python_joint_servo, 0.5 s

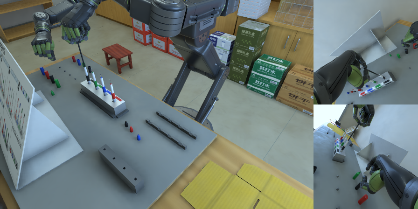R joints 57 62 -63 78 143 -51 -79, 545 -271 924, 24 47 -85, 39 76 52, 9, tips 18 30 106, 18 65 107, 6 43 74, -10 40 66, -22 39 60. L joints 92 4 -79 95 50 -100 83, 495 -79 1043, 10 1 -99, -99 0 -10, 0, tips 18 -37 106, 19 -53 108, 7 -45 63, -10 -43 56, -22 -42 51. Torso joints 393. Base. Camera 790 610 1361, -52 -54 -66, -70 72 -3
right.servo_j([1.000, 1.089, -1.101, 1.365, 2.496, -0.891, -1.385])
right.gripper.move(0.009)
right.move_thumb(0.018, 0.030, 0.106)
right.move_index(0.018, 0.065, 0.107)
right.move_middle(0.006, 0.043, 0.074)
right.move_ring(-0.010, 0.040, 0.066)
right.move_little(-0.022, 0.039, 0.060)
left.servo_j([1.614, 0.074, -1.372, 1.666, 0.868, -1.744, 1.453])
left.gripper.move(0.000)
left.move_thumb(0.018, -0.037, 0.106)
left.move_index(0.019, -0.053, 0.108)
left.move_middle(0.007, -0.045, 0.063)
left.move_ring(-0.010, -0.043, 0.056)
left.move_little(-0.022, -0.042, 0.051)
torso.move(0.393)
base.move(0.000, 0.000, 0.000)

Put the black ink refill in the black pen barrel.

right.move_thumb(0.018, 0.029, 0.106)
right.move_ring(-0.010, 0.040, 0.065)
right.move_little(-0.020, 0.039, 0.060)
left.servo_j([1.599, 0.076, -1.381, 1.670, 0.854, -1.737, 1.458])
left.move_thumb(0.018, -0.041, 0.104)
left.move_index(0.020, -0.049, 0.105)
left.move_ring(-0.011, -0.043, 0.055)
left.move_little(-0.021, -0.041, 0.051)
